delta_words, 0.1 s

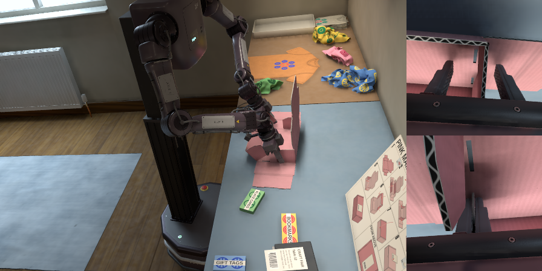R 165 1004 1233, 35 93 -10, 28 0 96, 2. L 169 993 1477, 48 87 -14, 28 0 96, 60. Base. Camera 1022, -9 56 82, 99 16 0

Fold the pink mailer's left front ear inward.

R left 1 down 13 tipleft 1 close 2 L right 22 down 7 near 3 close 6 B500500500
